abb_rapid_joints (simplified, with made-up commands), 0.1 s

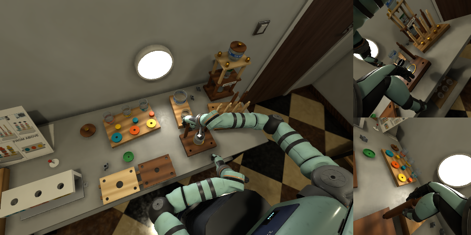R joints 59 40 -52 96 64 -85 72, 557 -95 177, 0 0 -100, 96 26 0, 15, tips 13 25 104, 20 53 105, 5 53 105. L joints 61 14 -77 117 61 -118 120, 316 -93 143, 0 0 -100, -91 42 0, 60, tips 12 -3 105, 20 -75 105, 6 -76 106. Torso joints 285. Base. Camera 306 228 965, 36 -34 -87, -58 -81 7
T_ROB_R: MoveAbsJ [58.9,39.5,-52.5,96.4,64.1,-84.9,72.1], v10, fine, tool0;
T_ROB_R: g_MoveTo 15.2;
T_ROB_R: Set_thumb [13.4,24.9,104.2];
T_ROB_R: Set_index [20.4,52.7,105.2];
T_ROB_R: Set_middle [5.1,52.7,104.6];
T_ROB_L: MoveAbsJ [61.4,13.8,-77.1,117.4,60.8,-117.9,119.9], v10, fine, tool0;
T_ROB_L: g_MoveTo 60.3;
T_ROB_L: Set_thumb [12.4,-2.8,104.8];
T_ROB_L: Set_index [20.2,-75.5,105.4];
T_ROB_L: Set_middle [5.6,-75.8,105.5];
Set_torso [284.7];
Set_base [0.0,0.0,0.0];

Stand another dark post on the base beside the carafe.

T_ROB_R: MoveAbsJ [58.7,39.2,-52.6,95.9,63.5,-84.3,71.8], v30, fine, tool0;
T_ROB_R: g_MoveTo 0.0;
T_ROB_R: Set_thumb [14.7,35.5,101.2];
T_ROB_R: Set_index [18.6,45.4,102.5];
T_ROB_R: Set_middle [5.0,48.7,102.8];
T_ROB_L: g_MoveTo 60.7;
T_ROB_L: Set_thumb [12.6,-2.2,104.7];
T_ROB_L: Set_index [20.1,-75.0,105.3];
T_ROB_L: Set_middle [5.5,-76.2,105.5];
Set_base [0.0,0.2,0.0];
